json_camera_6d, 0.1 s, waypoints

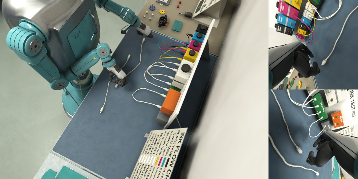R -99 -27 1157, -21 70 68, 90 41 -14, 11, tips 17 29 107, 17 66 108, 6 43 74. L 70 -351 1323, 8 9 99, -94 -33 10, 11, tips 18 -29 107, 18 -65 108, 6 -44 74. Base. Camera 1088, 6 -43 -90
{"right": {"position": [-0.099, -0.027, 1.157], "rotation": [0.372, -0.584, 0.722, 0.903, 0.407, -0.137], "gripper": 0.011, "thumb": [0.017, 0.029, 0.107], "index": [0.017, 0.066, 0.108], "middle": [0.006, 0.043, 0.074]}, "left": {"position": [0.070, -0.351, 1.323], "rotation": [-0.338, 0.940, -0.054, -0.938, -0.331, 0.102], "gripper": 0.011, "thumb": [0.018, -0.029, 0.107], "index": [0.018, -0.065, 0.108], "middle": [0.006, -0.044, 0.074]}, "base": [0.000, 0.000, 0.000]}

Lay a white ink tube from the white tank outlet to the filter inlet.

{"right": {"position": [-0.104, -0.021, 1.175], "rotation": [0.371, -0.586, 0.720, 0.904, 0.405, -0.137], "gripper": 0.012, "thumb": [0.018, 0.028, 0.107], "index": [0.018, 0.066, 0.107], "middle": [0.006, 0.044, 0.074]}, "left": {"position": [0.067, -0.345, 1.342], "rotation": [-0.337, 0.940, -0.054, -0.938, -0.331, 0.105], "gripper": 0.011, "thumb": [0.018, -0.028, 0.108], "index": [0.018, -0.065, 0.107], "middle": [0.007, -0.044, 0.074]}, "base": [0.000, 0.000, 0.000]}
